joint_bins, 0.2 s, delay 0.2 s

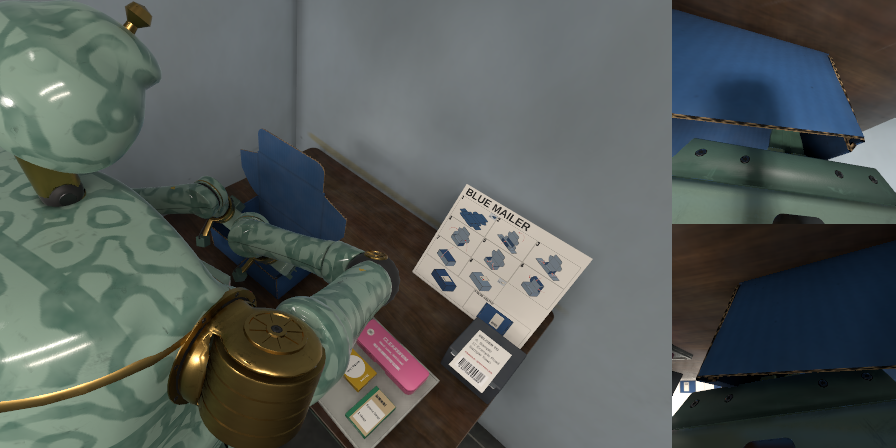R joints 72 6 -102 91 73 -114 144, 470 -20 743, 44 -24 -86, 26 96 -14, 0. L joints 38 34 -54 108 47 -96 76, 510 178 750, 49 3 -87, 14 98 11, 0. Torso joints 274. Base. Camera -45 -363 1532, 64 31 -71, 50 -86 8

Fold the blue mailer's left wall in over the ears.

128 128 128 128 128 128 128 0 127 127 127 124 124 132 127 1 128 128 128 128
